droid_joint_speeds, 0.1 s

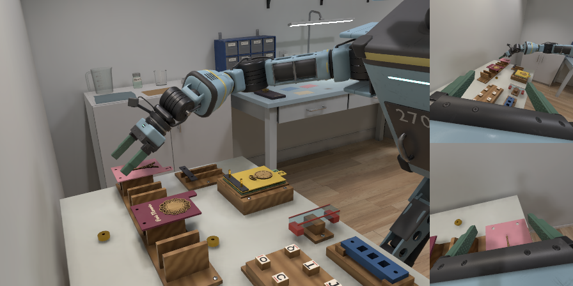R joints 111 47 -85 73 -127 40 41, 772 -367 98, 79 1 -61, 2 -100 0, 110. L joints 8 72 39 127 -41 45 -60, 433 292 285, 47 -87 -13, -88 -45 -17, 110. Torso joints 343. Base. Camera 890 516 451, -37 -86 -35, -91 42 -6

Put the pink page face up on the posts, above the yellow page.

[-0.01, -0.03, 0.00, -0.07, 0.04, -0.04, -0.05, 0.00, 0.00, 0.00, -0.01, 0.00, 0.00, 0.00, 0.00, 0.00, 0.000, 0.000, 0.000, 0.00]
